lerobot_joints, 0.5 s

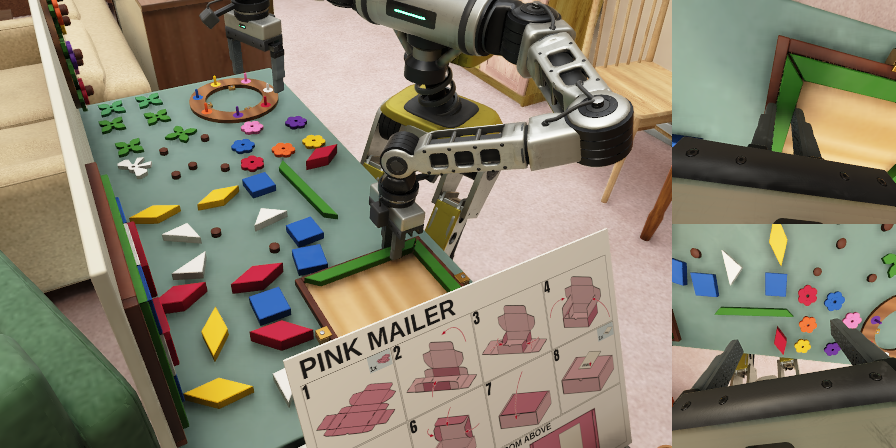R joints 101 50 -81 119 -75 102 -109, 360 -180 251, 0 0 -100, 0 -100 0, 110. L joints 87 50 -108 115 -101 71 46, 380 191 33, 0 -1 -100, 36 93 -1, 21. Torso joints 399. Base. Camera 1001 610 731, -56 -51 -65, -67 74 0
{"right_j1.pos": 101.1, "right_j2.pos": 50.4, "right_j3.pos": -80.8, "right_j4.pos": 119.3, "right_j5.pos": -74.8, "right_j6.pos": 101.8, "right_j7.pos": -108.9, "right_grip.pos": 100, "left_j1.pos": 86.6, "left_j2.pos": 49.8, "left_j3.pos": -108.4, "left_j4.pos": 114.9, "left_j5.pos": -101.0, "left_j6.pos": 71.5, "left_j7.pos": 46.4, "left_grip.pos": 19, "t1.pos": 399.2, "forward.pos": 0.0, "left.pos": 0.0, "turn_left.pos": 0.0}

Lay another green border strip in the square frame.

{"right_j1.pos": 101.1, "right_j2.pos": 50.5, "right_j3.pos": -80.8, "right_j4.pos": 119.3, "right_j5.pos": -74.8, "right_j6.pos": 101.8, "right_j7.pos": -108.9, "right_grip.pos": 100, "left_j1.pos": 86.3, "left_j2.pos": 49.6, "left_j3.pos": -108.5, "left_j4.pos": 114.8, "left_j5.pos": -101.4, "left_j6.pos": 71.3, "left_j7.pos": 46.6, "left_grip.pos": 32, "t1.pos": 399.2, "forward.pos": 0.0, "left.pos": 0.0, "turn_left.pos": 0.0}
